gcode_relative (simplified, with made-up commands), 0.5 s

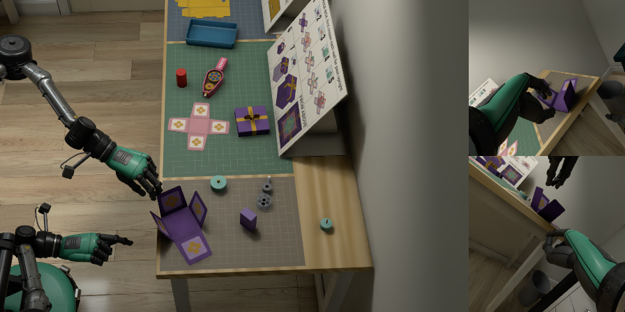R 436 35 745, 57 -2 -82, 82 -5 57, 0, tips 33 78 95, 29 110 122, 5 40 64, -10 38 59, -22 38 55. L 548 119 904, 38 -19 -91, -80 43 -42, 26, tips 15 -26 125, 23 -67 125, 7 -67 125, -10 -40 66, -21 -39 59. Base. Camera 705 -671 2154, 4 58 -81, 100 -6 1

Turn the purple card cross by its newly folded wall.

T1 G91 G1 X-0.3 Y1.0 Z-4.9 A0.0 B-1.0 C-0.4 S0.0
T2 G91 G1 X0.9 Y-40.4 Z-6.2 A-0.6 B0.0 C34.1 S25.4
